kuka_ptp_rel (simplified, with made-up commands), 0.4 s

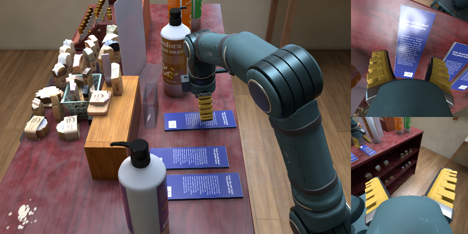R joints -33 -26 -14 130 34 28 104, 385 -93 244, 59 73 -35, 81 -56 19, 87. L joints 29 -2 -9 105 -13 65 75, 353 488 59, 5 -6 -100, -95 -32 -2, 72. Torso joints 176. Camera -420 376 700, 73 18 -66, 23 -97 -2

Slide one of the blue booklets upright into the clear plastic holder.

R: PTP_REL {A1 -0.03, A2 0.08, A3 -0.04, A4 -0.03, A5 0.03, A6 -0.03, A7 -0.03}
L: PTP_REL {A1 -0.47, A2 0.78, A3 0.64, A4 1.57, A5 -4.15, A6 -1.69, A7 1.27}
L: GRIP(71.0)
